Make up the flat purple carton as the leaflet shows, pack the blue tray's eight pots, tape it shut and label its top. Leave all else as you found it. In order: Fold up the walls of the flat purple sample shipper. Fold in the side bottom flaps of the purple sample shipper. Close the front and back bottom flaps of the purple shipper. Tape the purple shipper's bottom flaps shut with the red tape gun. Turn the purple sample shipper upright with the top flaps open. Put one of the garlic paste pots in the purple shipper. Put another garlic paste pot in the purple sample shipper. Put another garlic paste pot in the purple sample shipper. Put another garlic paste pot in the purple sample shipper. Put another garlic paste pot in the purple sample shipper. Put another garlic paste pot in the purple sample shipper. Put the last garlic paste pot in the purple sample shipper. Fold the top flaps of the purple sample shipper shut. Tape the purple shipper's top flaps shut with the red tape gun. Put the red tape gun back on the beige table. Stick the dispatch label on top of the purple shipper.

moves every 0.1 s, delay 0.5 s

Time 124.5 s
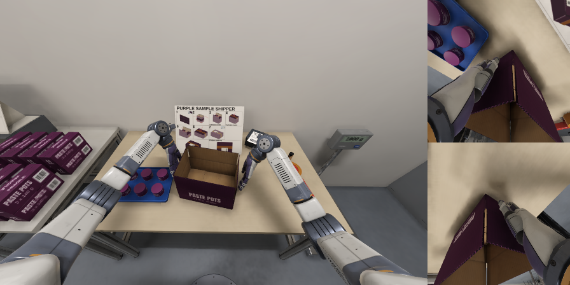C543 R521639350409541509538589473028t555604575i527643597m504651606r483644598l461620589e583622279 L473639360587542473545411510029t556396575i527357597m504347602r482355598l460377585e415604297 E500543

R520497485530474495500 L470507483523531508500e470496481
R520498485531474495500 L470511481524532508500e467498475
R520498485531475495500 L469512480524531508500
R519498484531474495500 L468512479524531509500
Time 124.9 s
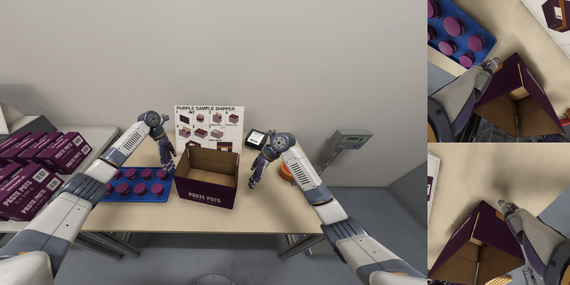C543 R532632346410542506541590488028t555604575i527643597m504650606r483644598l461620588e595618277 L463627360584545469548412501029t556396575i527357597m504347602r482355598l460377585e407596298 E500543

R519498484530474495500 L469512478523531509500
R519498485530475495500e520493460 L470512478523531509500e468497459
R520500487531475496500e516493460 L473514480524531508500
R520500488531474495500e515491463 L477516482524531508500
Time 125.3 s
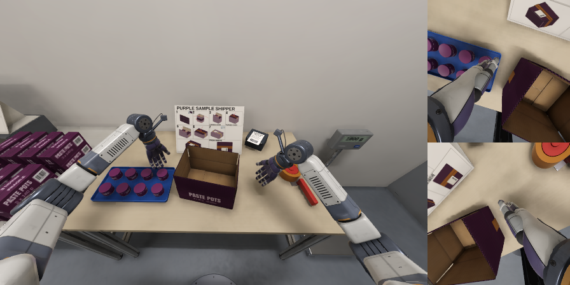C543 R541631340413549494543581541028t556604575i527643597m504650606r483644598l461620588e607616265 L450631353561566456547425454029t556396575i527357597m504347602r482355598l460377585e395593291 E500543

R522501490530473494500 L485518487524531509500
R524503492528472493500 L494519492524531509500
R527505496525471492500 L500521495523531508500
R528506498524470490500 L501521496522530508500
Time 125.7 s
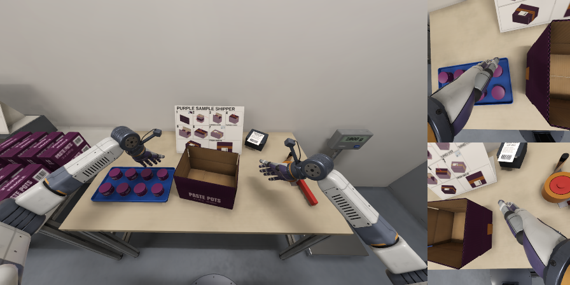C543 R549631334421559487525551582028t556604575i527643597m504650606r483644598l461620588e618613250 L437637344532586461526452416029t556396575i527357597m504347602r482355598l460377585e381592276 E500543

R529507500524469489500 L500514498515520505500
R529509502524469489500e498503505 L500506499
R530509503524469489500
R529510503524469489500
